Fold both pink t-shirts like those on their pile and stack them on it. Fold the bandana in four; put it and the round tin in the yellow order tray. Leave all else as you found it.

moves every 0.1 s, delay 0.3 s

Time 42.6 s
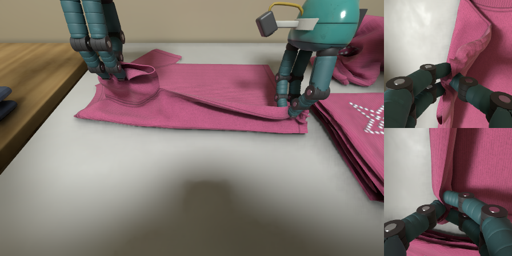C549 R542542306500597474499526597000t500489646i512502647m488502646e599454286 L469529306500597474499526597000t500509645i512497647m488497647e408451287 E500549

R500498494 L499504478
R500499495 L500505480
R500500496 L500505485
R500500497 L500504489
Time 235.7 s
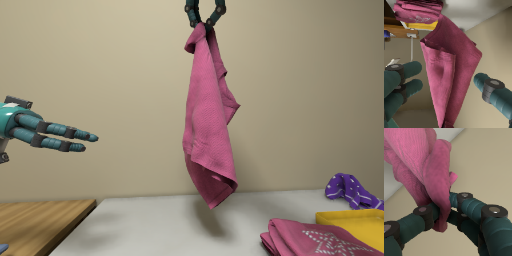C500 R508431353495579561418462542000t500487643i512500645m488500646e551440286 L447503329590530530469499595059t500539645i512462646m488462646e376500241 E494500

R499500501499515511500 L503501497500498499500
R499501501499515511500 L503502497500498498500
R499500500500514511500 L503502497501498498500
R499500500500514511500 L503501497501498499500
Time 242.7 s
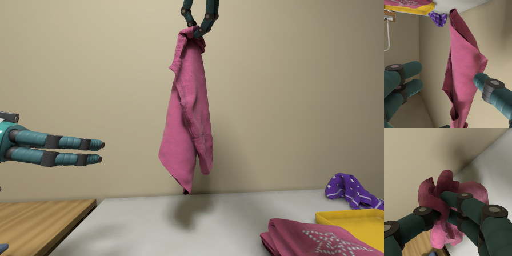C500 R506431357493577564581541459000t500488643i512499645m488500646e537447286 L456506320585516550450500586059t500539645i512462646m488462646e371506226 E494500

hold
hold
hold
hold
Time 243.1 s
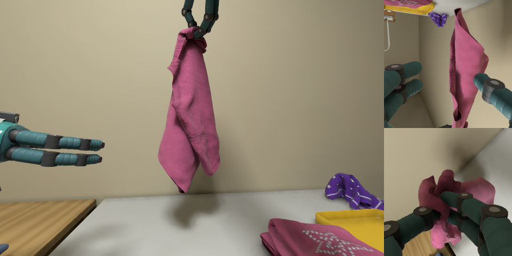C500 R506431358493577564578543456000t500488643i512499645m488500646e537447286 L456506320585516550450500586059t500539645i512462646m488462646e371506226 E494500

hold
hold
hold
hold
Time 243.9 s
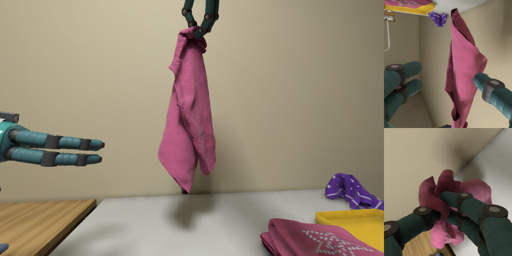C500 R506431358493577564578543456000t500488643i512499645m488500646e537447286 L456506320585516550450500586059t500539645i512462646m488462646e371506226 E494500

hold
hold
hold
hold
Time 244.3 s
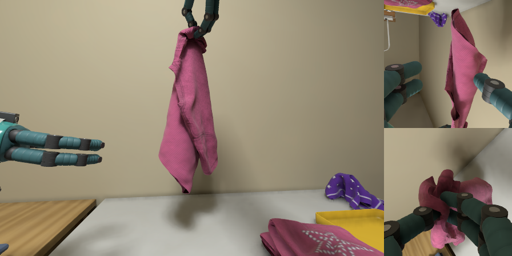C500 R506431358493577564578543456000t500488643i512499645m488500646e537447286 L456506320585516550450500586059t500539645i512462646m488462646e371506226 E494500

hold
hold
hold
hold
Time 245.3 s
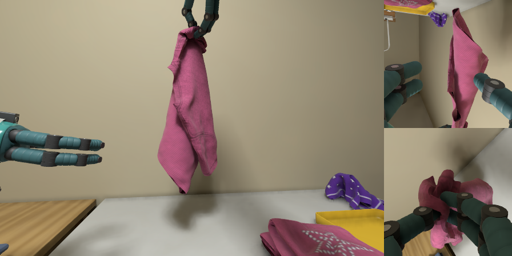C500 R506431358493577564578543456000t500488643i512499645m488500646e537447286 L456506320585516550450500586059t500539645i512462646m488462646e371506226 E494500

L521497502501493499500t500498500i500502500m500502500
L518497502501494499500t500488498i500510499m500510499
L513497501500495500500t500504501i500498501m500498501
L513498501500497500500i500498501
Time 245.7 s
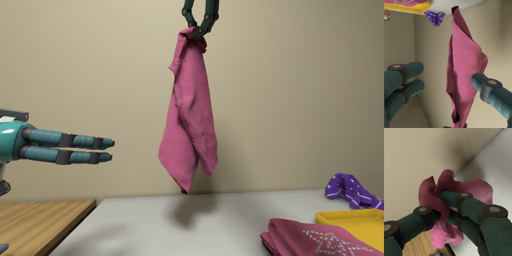C500 R506431358494577564578543456000t500488643i512499645m488500646e537447286 L461506321582516554445499583051t500534645i512466646m488466646e371502228 E494500

L511498501501497500500
L511498500501497499500
L509498501500497499500
L515499502500495500500
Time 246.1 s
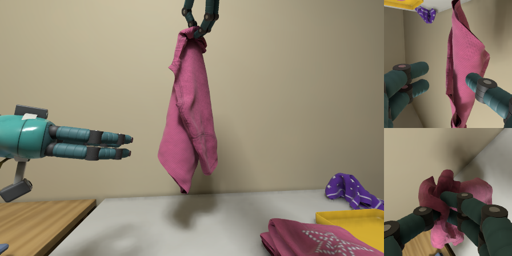C500 R506431358494577564578543456000t500488643i512499645m488500646e537447286 L467505322578515561439500579045t500531645i512469646m488469646e370488234 E494500

L522497505501491499500
L527497507501489499500
L529499507501488499500
L528499507501488499500
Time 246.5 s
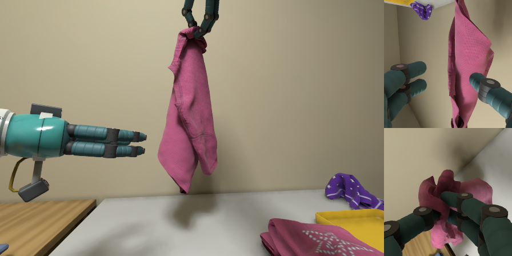C500 R506431358494577564578543456000t500488643i512499645m488500646e537447286 L472504322575513565434500575049t500534645i512467647m488467647e373471242 E494500

L527499508501489499500
L525499510501490499500e532497529
L524500512500492499500
L522499515
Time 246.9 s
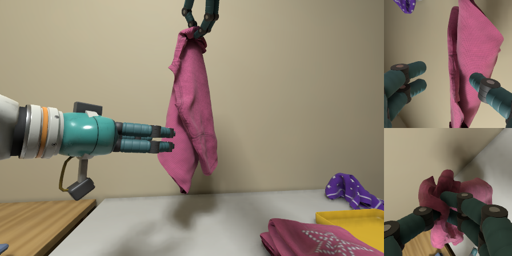C500 R506431358494577564578543456000t500488643i512499645m488500646e537447286 L484503326562510578422500563049t500534645i512467647m488467647e385464256 E494500

L518500518
L513499517
L509500514
L506500508
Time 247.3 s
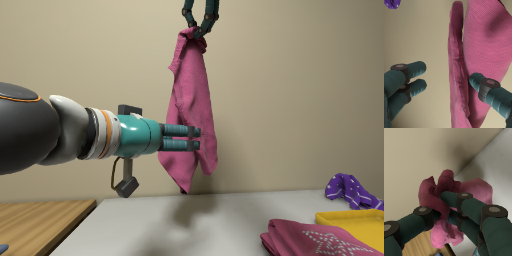C500 R506432358493577564578543456000t500488643i512499645m488500646e537447286 L494503332553510584416500554049t500534645i512467647m488467647e397465267 E494500

hold
hold
L500500502t500502500i500498500m500499500
L502500504501500500500t500510500i500490500m500490500
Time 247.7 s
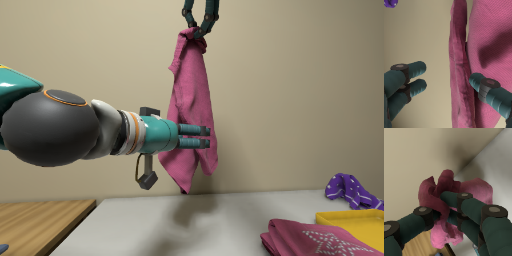C500 R506432358494577564578543456000t500488643i512499645m488500646e537447286 L498503338554509584416500554049t500534645i512467647m488467647e402466270 E494500

L504500506t500511500i500489500m500489500
L505499508500501500500
L505499510e506498503
L505499511500501500500e506499504
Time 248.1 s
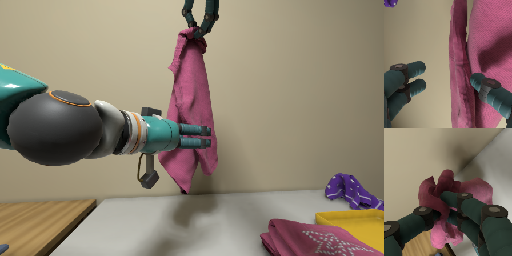C500 R506431358493577564578543456000t500488643i512499645m488500646e537447286 L499503339554509584416500554054t500536645i512465647m488465647e403466271 E494500

L505500512501502500500e506501504
L505500513e506502504
L504498514
L503500514
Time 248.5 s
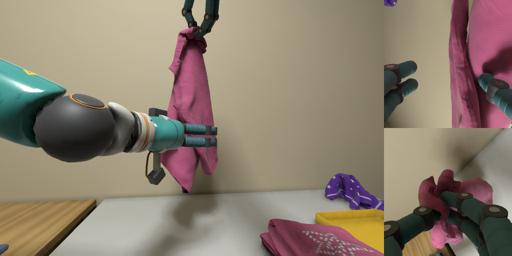C500 R506431358493577564578543456000t500488643i512499645m488500646e537447286 L501503343555509583416500555071t500545645i512456647m488456647e405466272 E494500

L503501513
L503500513
L505500511
L506500509
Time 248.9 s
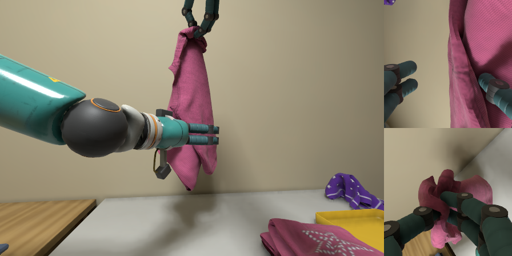C500 R506431358493577564578543456000t500488643i512499645m488500646e537447286 L503502349556508583417500556071t500545645i512456647m488456647e408467274 E494500

L507500507
L508499505
L508499503
L506500502
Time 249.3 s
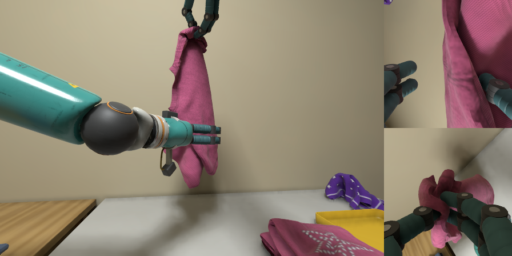C500 R506431358494577564578543456000t500488643i512499645m488500646e537447286 L505502354556508583417500556071t500545645i512456647m488456647e411468275 E494500

hold
hold
L500500500
hold
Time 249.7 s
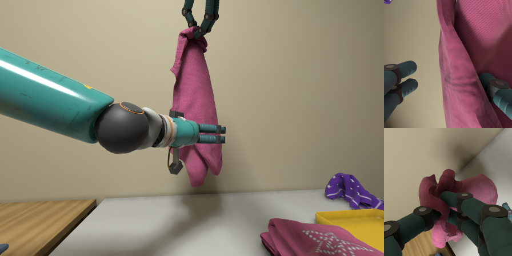C500 R506431358493577564578543456000t500488643i512499645m488500646e537447286 L508502355556508583417500556071t500545645i512456647m488456647e414468277 E494500

hold
hold
hold
hold
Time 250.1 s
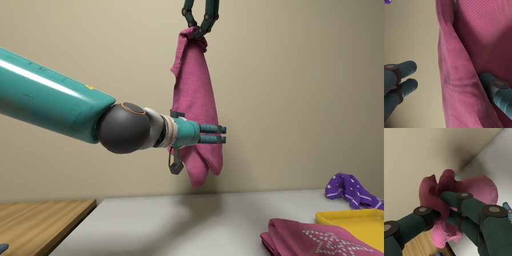C500 R506431358493577564578543456000t500488643i512499645m488500646e537447286 L508502356556508583417500556071t500545645i512456647m488456647e414469277 E494500

hold
hold
hold
L501500502
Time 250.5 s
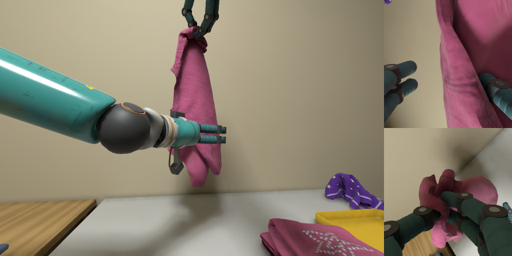C500 R506431358493577564578543456000t500488643i512499645m488500646e537447286 L508502355556508583417500556071t500545645i512456647m488456647e414469277 E494500

L503500504
L505501506
L505501507
L504501506
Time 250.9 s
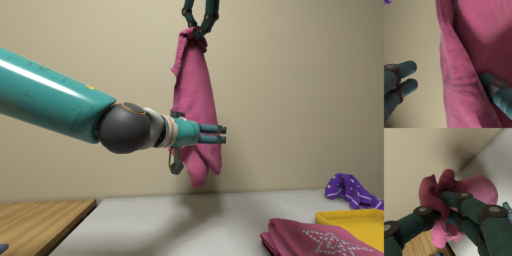C500 R506431358493577564578543456000t500488643i512499645m488500646e537447286 L508502356556508583417500556071t500545645i512456647m488456647e414469277 E494500

L504500504
L502500502
hold
hold
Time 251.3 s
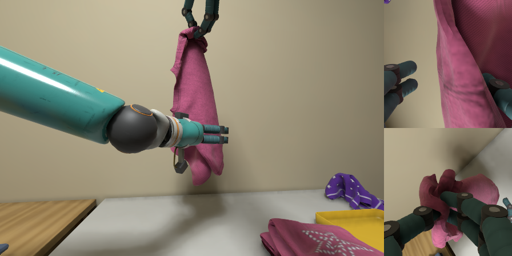C500 R506431358494577564578543456000t500488643i512499645m488500646e537447286 L510503358556508583417500556071t500545645i512456647m488456647e417470278 E494500

hold
hold
hold
hold
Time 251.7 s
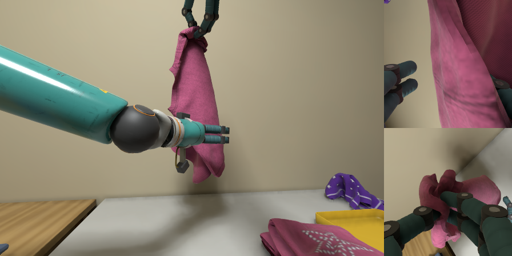C500 R506431358493577564578543456000t500488643i512499645m488500646e537447286 L511503359556508583417500556071t500545645i512456647m488456647e418470278 E494500

Lt500495500i500505500m500505500
L500500501
L499500501t500495500i500505500m500505500
Lt500495500i500505500m500505500
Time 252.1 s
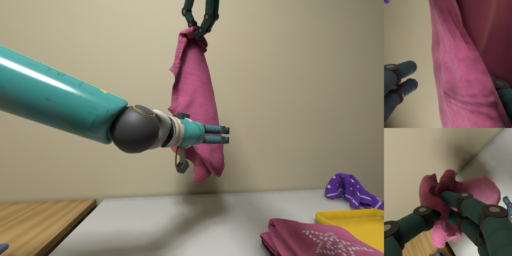C500 R506431358493577564578543456000t500488643i512499645m488500646e537447286 L511503359556508583417500556071t500545645i512456647m488456647e418470278 E494500

Lt500495500i500505500m500505500
Lt500495500i500505500m500505500
Lt500495500i500505500m500505500
Lt500495500i500505500m500505500
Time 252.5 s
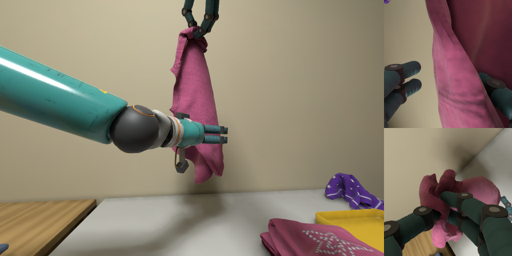C500 R506431358493577564578543456000t500488643i512499645m488500646e537447286 L510503359556508583417500556060t500539645i512462647m488462647e417470278 E494500

Lt500495500i500505500m500505500
Lt500495500i500505500m500505500
Lt500495500i500506500m500506500
Lt500495500i500506500m500506500
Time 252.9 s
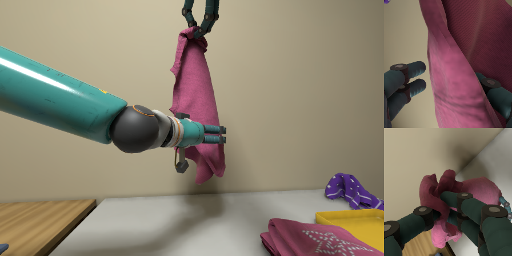C500 R506431358493577564578543456000t500488643i512499645m488500646e537447286 L510503359556508583417500556049t500533645i512467647m488467647e417470278 E494500

Lt500495500i500506500m500506500
Lt500495500i500506500m500506500
Lt500495500i500506500m500506500
Lt500495500i500506500m500506500
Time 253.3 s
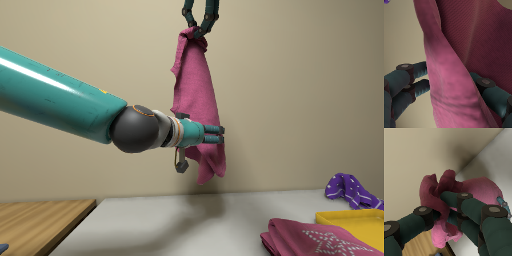C500 R506431358493577564578543456000t500488643i512499645m488500646e537447286 L510503359556508583417500556037t500527645i512474647m488474647e417470278 E494500

Lt500495500i500506500m500506500
Lt500495500i500506500m500506500
Lt500495500i500506500m500506500
Lt500495500i500506500m500506500
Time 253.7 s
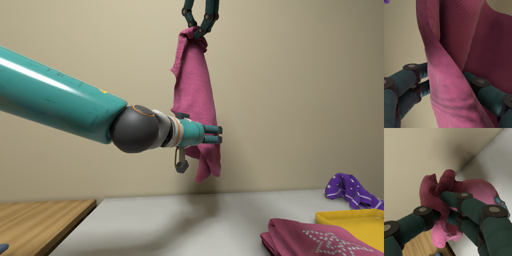C500 R506431358493577564578543456000t500488643i512499645m488500646e537447286 L510503359556508583417500556024t500521645i512480647m488480647e417470278 E494500

Lt500495500i500506500m500506500
Lt500495500i500506500m500506500
Lt500495500i500506500m500506500
Lt500495500i500506499m500506499
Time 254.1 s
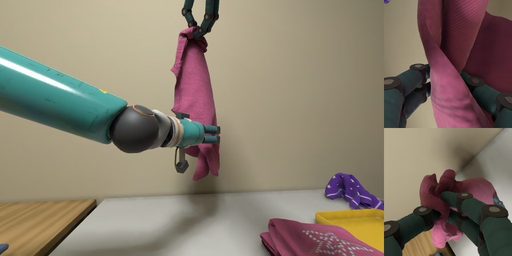C500 R506431358493577564578543456000t500488643i512499645m488500646e537447286 L510503359556508583417500556011t500516645i512487647m488487647e417470278 E494500

Lt500494499i500507499m500507499
Lt500495499i500507499m500507499
Lt500496499i500503499m500503499
Lt500485494i500511495m500511495
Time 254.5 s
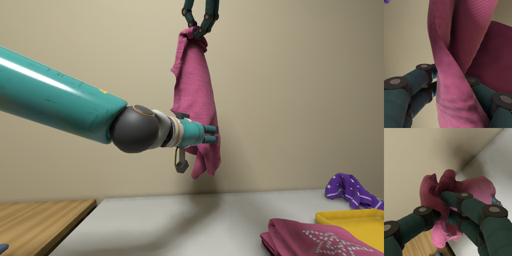C500 R506431358493577564578543456000t500488643i512499645m488500646e537447286 L510503359556508583417500556003t500512646i512492648m488492648e417470278 E494500

Lt500474486i500519489m500519489
Lt500466479i500526485m500526485
hold
hold
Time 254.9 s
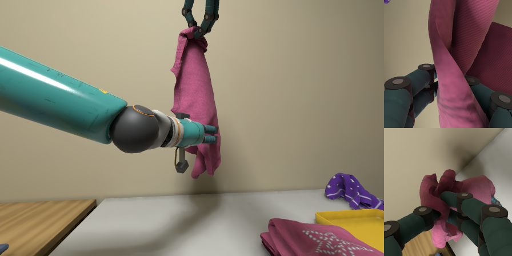C500 R506431358493577564578543456000t500488643i512499645m488500646e537447286 L510503359556508583417500556001t500512647i512494648m488494648e417470278 E494500

L500500501t500468480
L499500501
L499500501
hold
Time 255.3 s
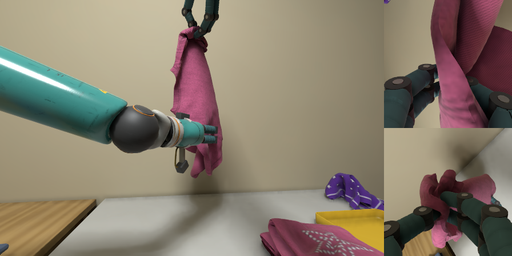C500 R506431358493577564578543456000t500488643i512499645m488500646e537447286 L510503359556508583417500556000t500510646i512494647m488495647e417470278 E494500

L499500501
hold
L499500501
hold
hold
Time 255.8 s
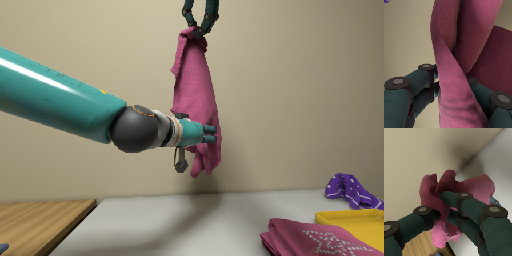C500 R506431358493577564578543456000t500488643i512499645m488500646e537447286 L510503360556508583417500556000t500510646i512494647m488495647e417470278 E494500

L499500501
hold
hold
L499500500
L499500501e501496500
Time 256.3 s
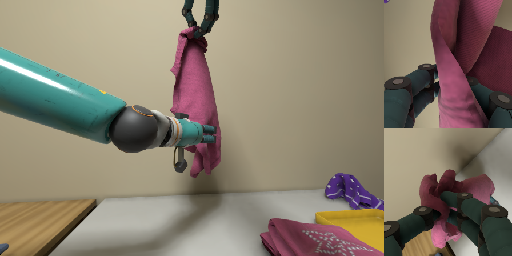C500 R506431358493577564578543456000t500488643i512499645m488500646e537447286 L510503360556508583417500556000t500510646i512494647m488495647e417470278 E494500

hold
L500500501
hold
hold
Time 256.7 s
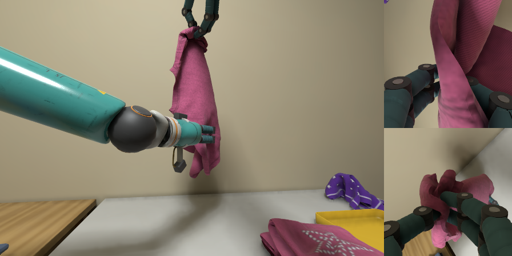C500 R506431358493577564578543456000t500488643i512499645m488500646e537447286 L509503361556508583417500556000t500510646i512494647m488495647e417470278 E494500

L499499501
hold
L499500501
hold
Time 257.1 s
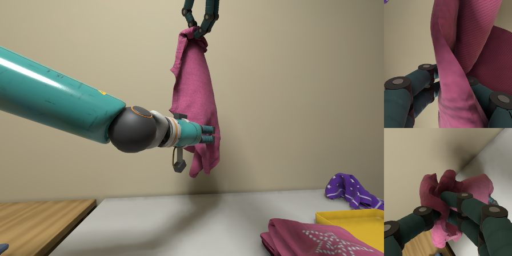C500 R506431358493577564578543456000t500488643i512499645m488500646e537447286 L509503361556508583417500556000t500510646i512494647m488495647e417469278 E494500

L499500501
hold
hold
hold
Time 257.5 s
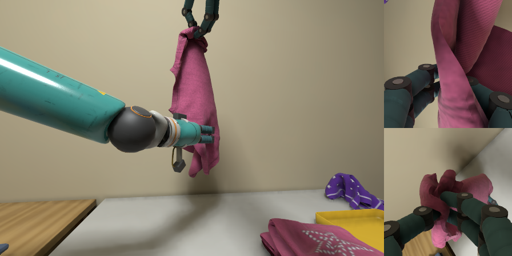C500 R506431358493577564578543456000t500488643i512499645m488500646e537447286 L509503361556508583417500556000t500510646i512494647m488495647e417470278 E494500

hold
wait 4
L497497498499501501500
L494495497498501502500
L490492496497502502500
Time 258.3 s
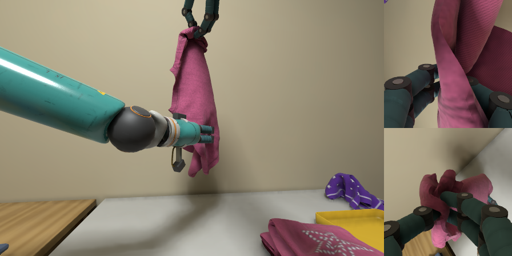C500 R506431358493577564578543456000t500488643i512499645m488500646e537447286 L509503361556508583417500556000t500510646i512494647m488495647e417470278 E494500

L487491495496503503500
L484487494496504504500
L482485493495504505500
L481484492494504505500
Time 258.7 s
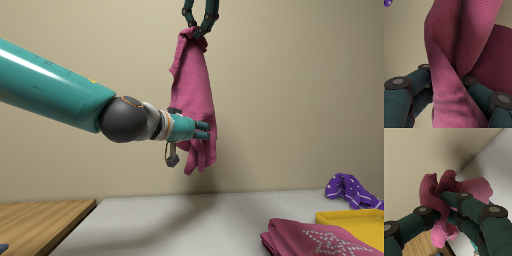C500 R506431358493577564578543456000t500488643i512499645m488500646e537447286 L505500360557512581418500558000t500510646i512494647m488495647e414466277 E494500

L480483492494504505500
L480484492495505505500
L480484493495505505500
L480485493494504505500
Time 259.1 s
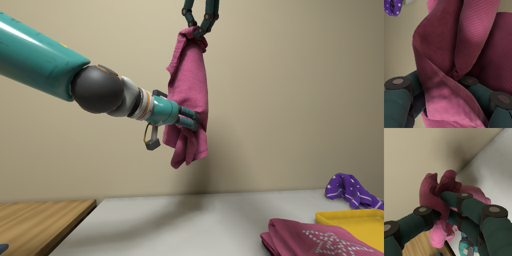C500 R506431358493577564578543456000t500488643i512499645m488500646e537447286 L497494357561522576422499563000t500510646i512494647m488495647e408455271 E494500

L480483492494504505500
L481484492494505505500
L480484493495504505500
L480484493495504505500
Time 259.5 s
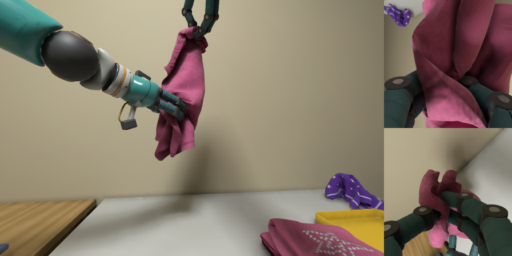C500 R506431358493577564578543456000t500488643i512499645m488500646e537447286 L489488353564533570426499568000t500510646i512495647m488495647e403443264 E494500

L480484493494504505500
L483487494495504505500
L486489495496503504500
L489492496497502503500
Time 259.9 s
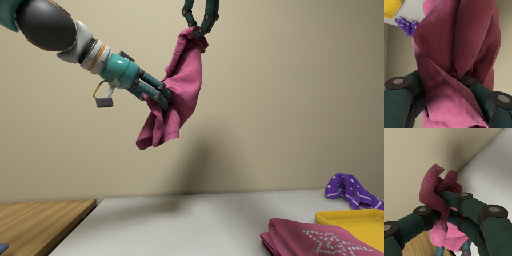C500 R506431358493577564578543456000t500488643i512499645m488500646e537447286 L480481350565542563431499573000t500510646i512495647m488495647e401432257 E494500

L492493497498502502500
hold
L499499500499500501500
hold
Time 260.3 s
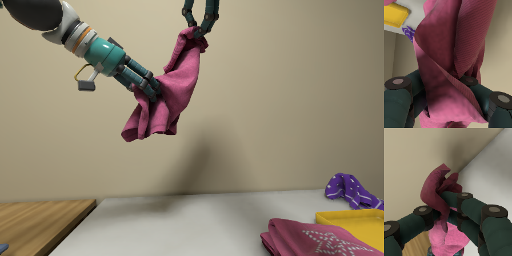C500 R506431358493577564578543456000t500488643i512499645m488500646e537447286 L474477347566549557434500575000t500510646i512495647m488495647e401427252 E494500

hold
hold
hold
hold
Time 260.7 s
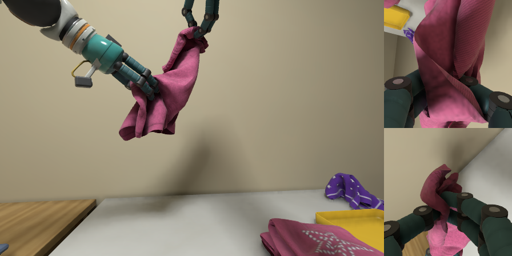C500 R506431358493577564578543456000t500488643i512499645m488500646e537447286 L474476347565551556435500576000t500510646i512495647m488495647e402425251 E494500

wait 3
L503503499501500499500
L505507498502499498500
L508511497502499498500
L510513497503498497500
L513517498504498496500
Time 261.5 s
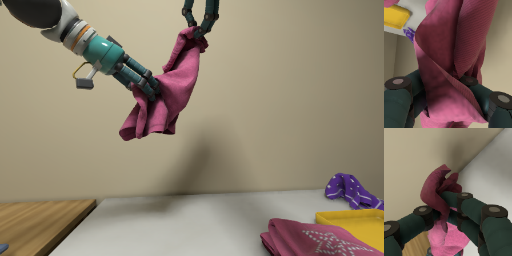C500 R506431358493577564578543456000t500488643i512499645m488500646e537447286 L475477347566549557435500576000t500510646i512495647m488495647e402426251 E494500

L516519498504498495500
L517519499504497495500
L517517500505497496500
L518517500505498496500
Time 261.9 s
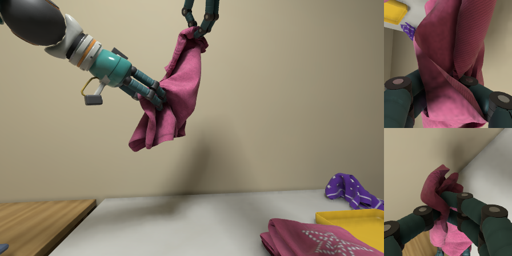C500 R506431358493577564578543456000t500488643i512499645m488500646e537447286 L480483346566543561432500574000t500510646i512495647m488495647e400431254 E494500

L519517500505498495500
L519515501505497495500
L520514501505497495500
L520513503504497495500
